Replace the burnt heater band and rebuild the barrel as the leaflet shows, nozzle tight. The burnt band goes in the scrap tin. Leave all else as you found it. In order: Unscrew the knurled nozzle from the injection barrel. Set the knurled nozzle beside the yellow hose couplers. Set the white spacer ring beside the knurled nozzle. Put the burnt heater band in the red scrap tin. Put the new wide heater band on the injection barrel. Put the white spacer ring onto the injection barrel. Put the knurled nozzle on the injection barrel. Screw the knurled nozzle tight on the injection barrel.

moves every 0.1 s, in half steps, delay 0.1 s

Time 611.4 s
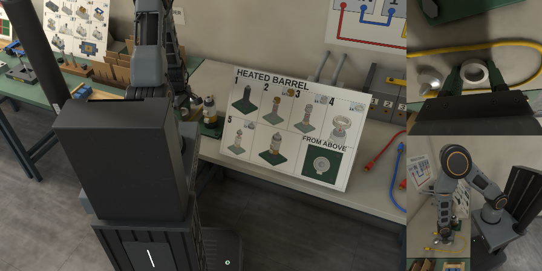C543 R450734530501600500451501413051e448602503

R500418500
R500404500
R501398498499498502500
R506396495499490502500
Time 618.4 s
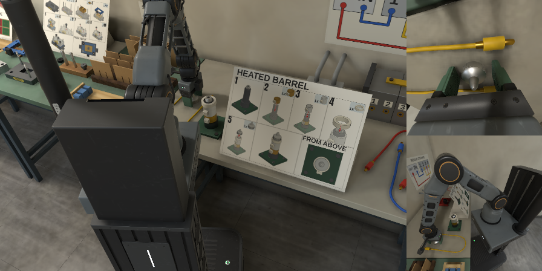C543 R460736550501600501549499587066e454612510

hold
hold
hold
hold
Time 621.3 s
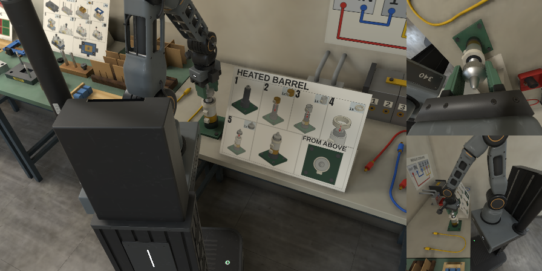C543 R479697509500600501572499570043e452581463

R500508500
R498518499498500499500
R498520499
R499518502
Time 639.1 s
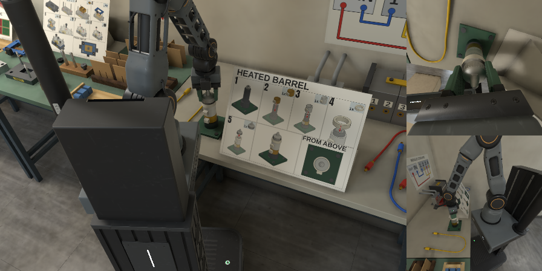C543 R479703510501600501599499484043e455582468

R497500498502622501500
R497500498502620501500
R496500499502620501500
R496500499502620501500
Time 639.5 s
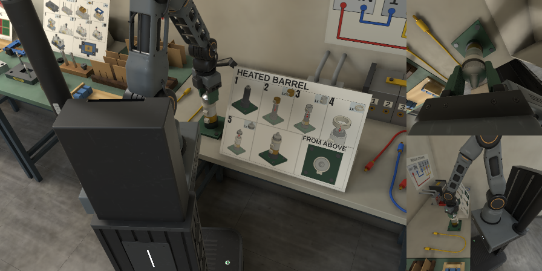C543 R479703509501600501550500413043e455582468

R494500501502620501500
R494500501502620501500
R494500501503622502500
R493500503504622501500
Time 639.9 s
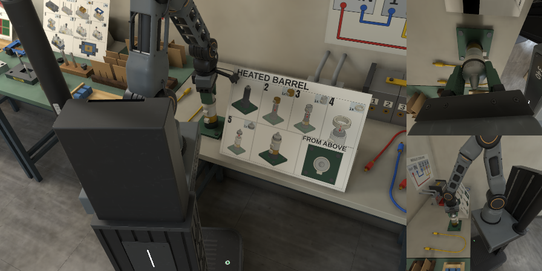C543 R479703509501600500465500406043e455582468

R495500504503620500500
R495500504503620500500
R496500505503620500500
R496498505501620498500
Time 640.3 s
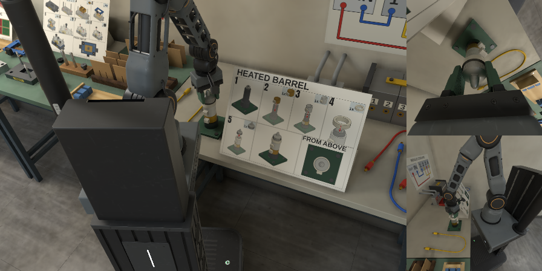C543 R479703509500600500402500478043e456582468

R496498505501612498511
R498498506501572498500
R498498506501528498500
hold
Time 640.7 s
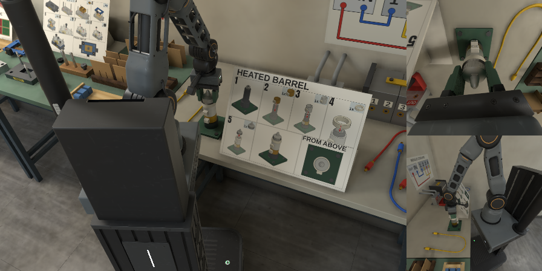C543 R479703509500600500405500531043e456582468

hold
hold
R500500500501492498500
R500500500501450498500
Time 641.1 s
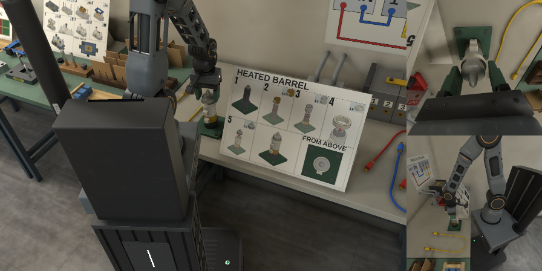C543 R479703509500600501405500531054e455582468

R500500500500406500500
R501500498500386500500
R500500500498380499500
R500500500498380499500
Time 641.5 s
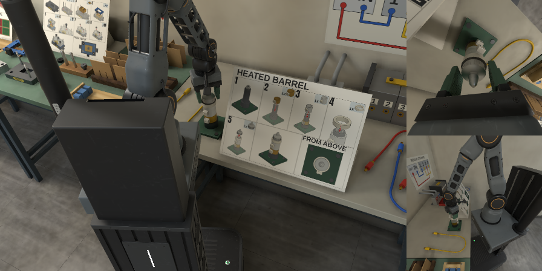C543 R479703509501600501406501465054e455582468

R500500500500380500500
R500500500500380500500
R500500500498378499500
R500500500498380499500
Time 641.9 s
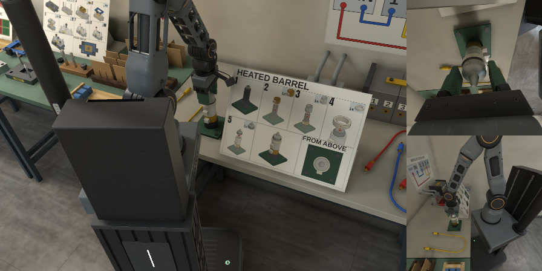C543 R479703509501600501467501406054e455582468

R502500501500380500500
R500500500500380500500
R500500500498380499500
R500500500498380499500
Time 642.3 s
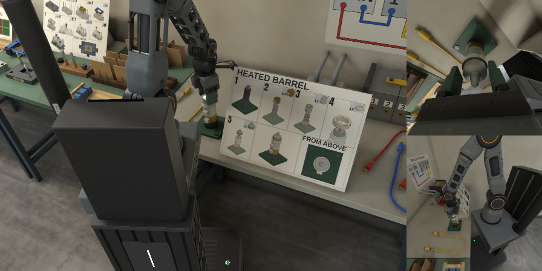C543 R479703509501600501552501414054e455582468

R500500500498380499500
R500500500500380500500
R500500500500380500500
R500500500498380499500
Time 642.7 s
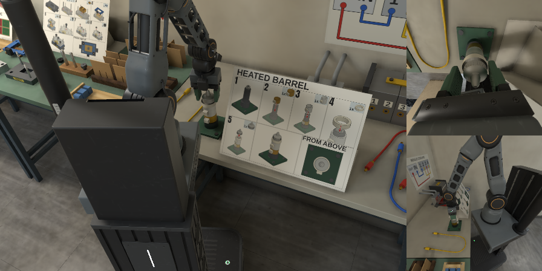C543 R479703509500600501600500497054e455582468

R500500500498380499500
R500500500498380499500
R501500498500390500476
R500500500500428500500
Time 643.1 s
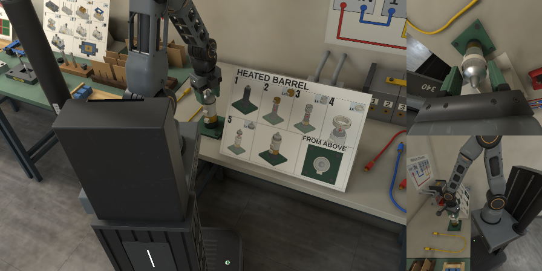C543 R479703509501600501575499567054e455582468

hold
hold
R500500500500500500500
hold
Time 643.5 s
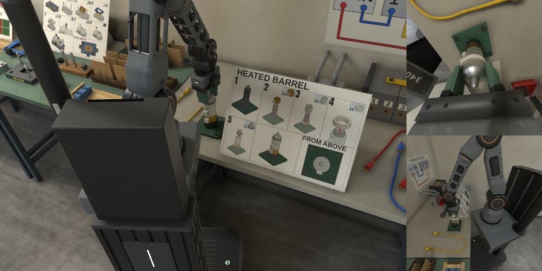C543 R479703509501600501559499581043e455582468

hold
hold
R500500500500548500500
R500500500500598500500
R500500500500620500500
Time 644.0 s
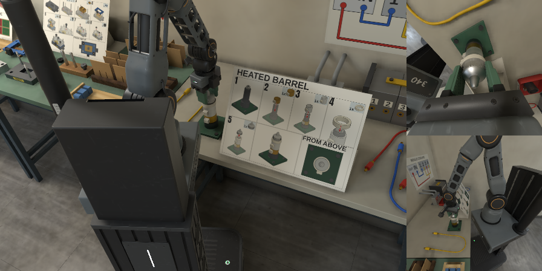C543 R479703509501600501576499565043e455582468

R500500500502620501500
R498500499502620501500
R498500499502620501500
R498500499500620500500
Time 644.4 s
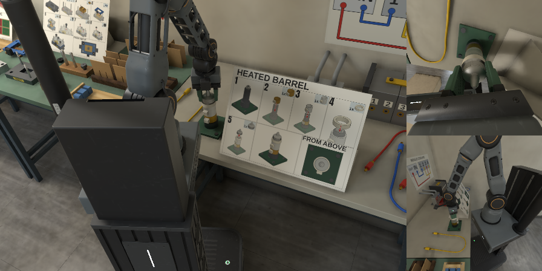C543 R479703509501600501599499483043e455582468

R497500498502622501500
R497500498502622501500
R496500499500620503500
R496500499500620503500
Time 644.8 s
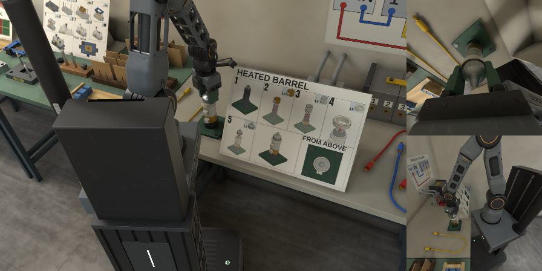C543 R479703509501600500540500408043e455582468

R494500501502620501500
R494500501502620501500
R494500501502620501500
R495500504503620500500
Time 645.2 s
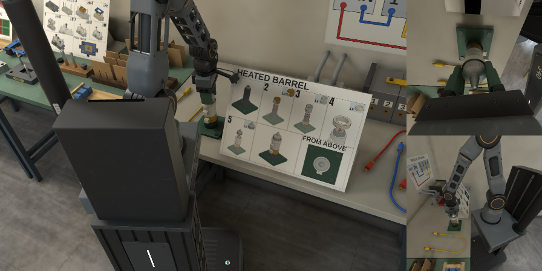C543 R479703509501600500466500406043e456582469

R495500504503622500500
R495500504503620500500
R496500505503622500500
R496500505503620500500
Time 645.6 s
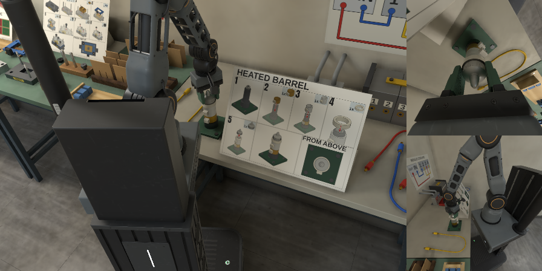C543 R479703509500600500406500467043e456582469

R496500505503612500511
R498500506501572498500
R498500506501528498500
hold
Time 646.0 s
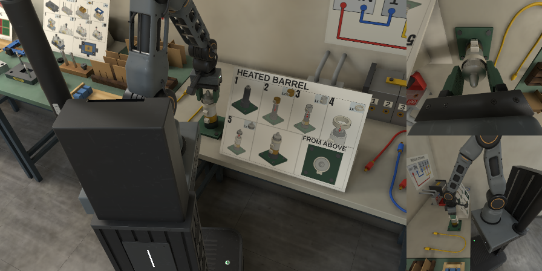C543 R479703509500600500405500531052e456582469

R501498498500492500500
R501498498500450500500
R500500500500406500500
R500500500500384500500
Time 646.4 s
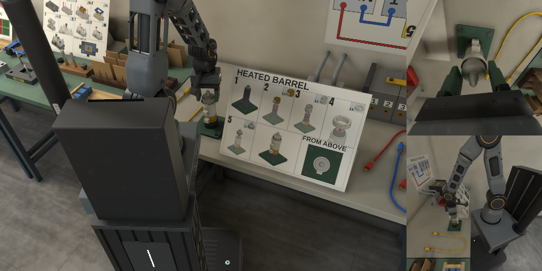C543 R479703509501600501400501497054e455582468

R500500500500380500500
R500500500500380500500
R500500500498380499500
R500500500498380499500
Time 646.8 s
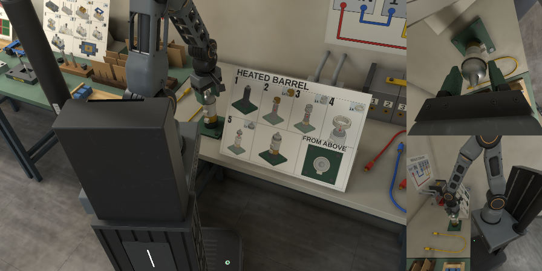C543 R479703509501600501438501422054e455582468

R500500500500378500500
R500500500500378500500
R500500500500380500500
R500500500498380499500
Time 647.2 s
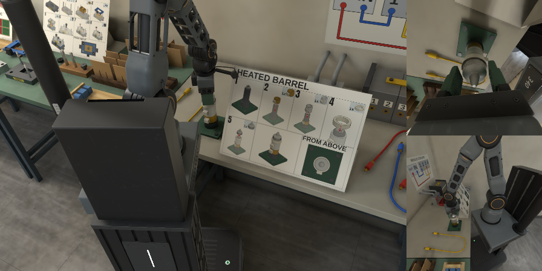C543 R479703509501600501511501401054e455582468

R500500500498380499500
R500500500500380500500
R500500500500380500500
R500500500498380499500
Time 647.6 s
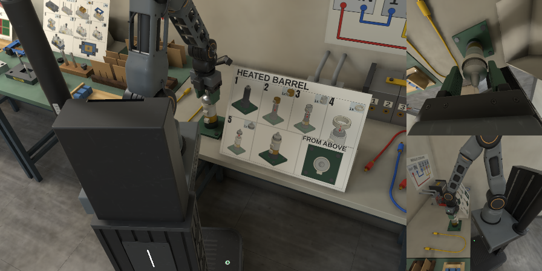C543 R479703509500600501583500444054e455582468

R500500500498378499500
R500500500500380500500
R500500500500382500500
R500500500498380499500
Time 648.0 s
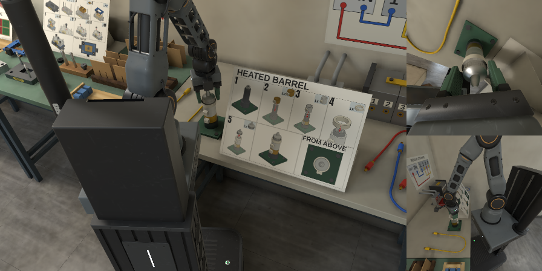C543 R479703509500600501596499529054e455582468

R500500500498388499476
R500500500500428500500
R500500500500472500500
hold
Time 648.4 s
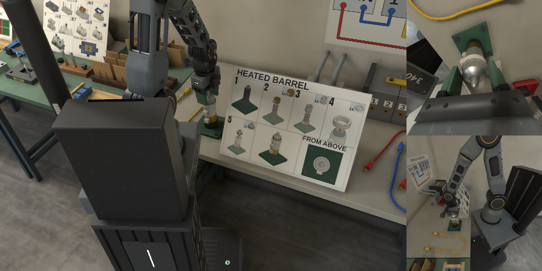C543 R479703509501600501559499581051e455582468

hold
hold
hold
hold
R500500500500550500500
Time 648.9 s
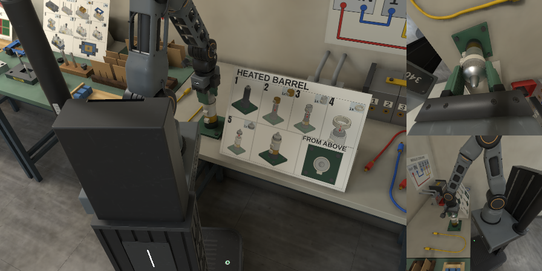C543 R479703509501600501558499581043e455582468

R500500500500598500500
R500500500502618501500
R500500500502618501500
R498500499500618500500
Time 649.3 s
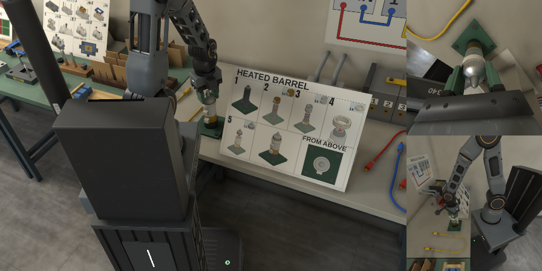C543 R479703509501600501593499538043e455582469

R498500499500620500500
R498500499500620500500
R497500498502620501500
R497500498502620501500
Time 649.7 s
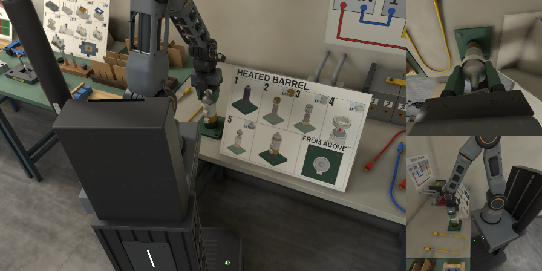C543 R479703509501600501588500453043e456582469

R496500499502620501500
R496500499502618501500
R494500501502620501500
R494500501502620501500
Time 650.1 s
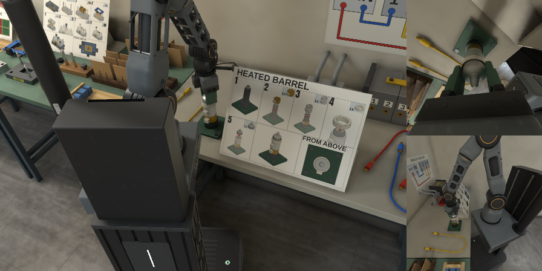C543 R479704509501600500511500401043e456582469

R494500501503620502500
R495500504503620502500
R495500504503614500500
R495498504503598500500
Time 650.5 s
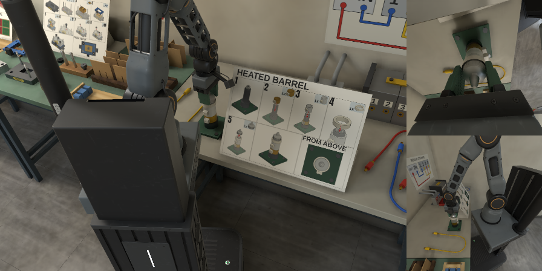C543 R479704509500600500439500421043e456583469

R496498505503578500500
R498498503502564501500
R498498503500552500500
R499498502500542500500
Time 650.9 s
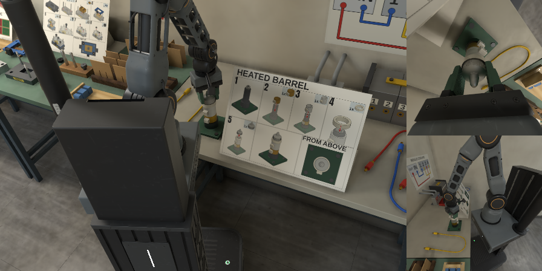C543 R479704509500600501405501469043e456583469

R498500499500534500500
R498500499500524500500
hold
hold
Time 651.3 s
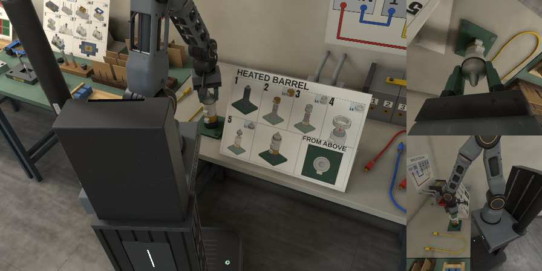C543 R479704510501600501400501491043e456583469

R498500496500502500523
hold
hold
hold
R498498499500502500500
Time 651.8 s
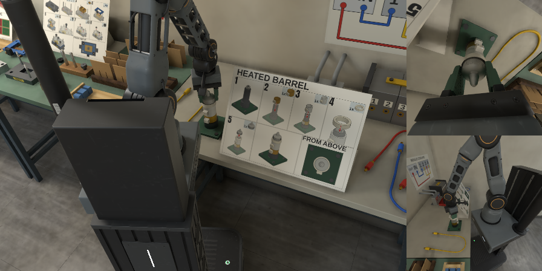C543 R479704509500600501400501492045e456582469

hold
R502500501
hold
R500498500500498500500
R500484500500486500500
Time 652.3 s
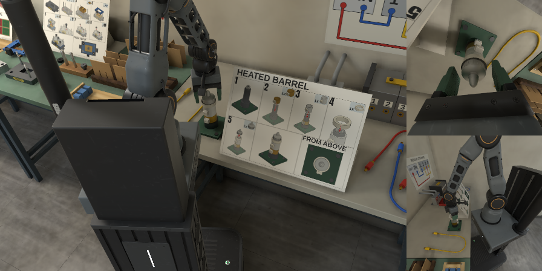C543 R479704509500600501400501493066e456582469

R500466500500470500500
R500440500500448500500
R500422500500426500528
R498416499500410500500
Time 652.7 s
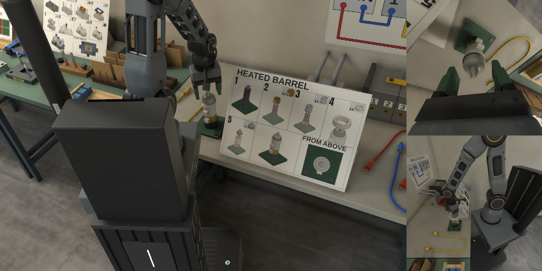C543 R479694509500600501406501465066e450579459

R500422500498400499500
R500430500498396499500
R500438500498398499500
R500446500497402500500
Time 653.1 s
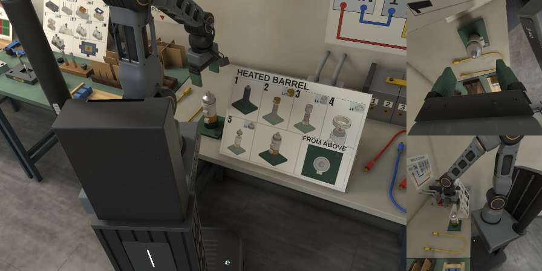C543 R478680509501600501446501416085e445578450

R500454500497410500500
R502468501500432500500
R500478500500454500500
R500490500500476500500
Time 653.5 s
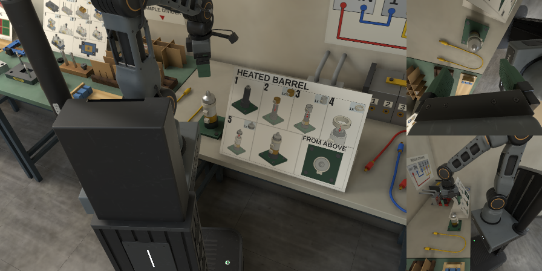C543 R478670509501600501506501400094e441578444

hold
hold
R501500498
hold
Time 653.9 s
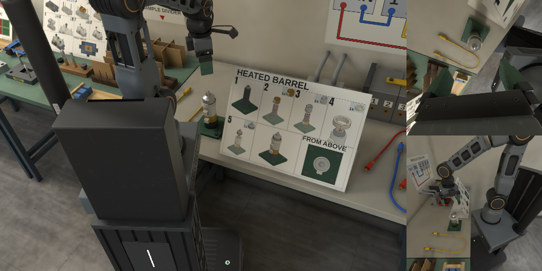C543 R478669509501600501516501401094e441578444

hold
hold
hold
hold
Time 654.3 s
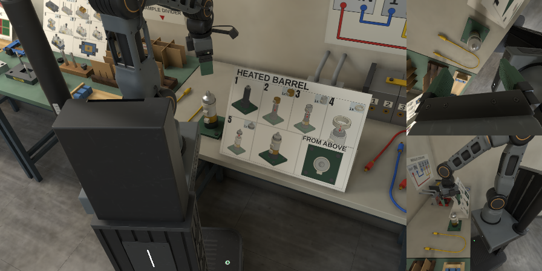C543 R479669509501600501516501401094e441578444

hold
hold
hold
hold
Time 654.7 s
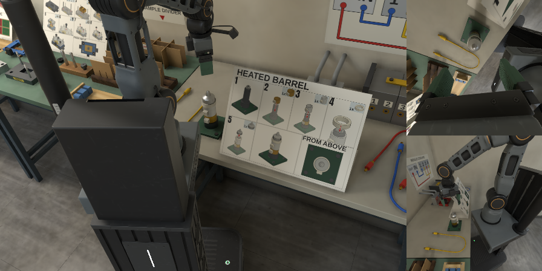C543 R478669509501600501516501401094e441578444

done
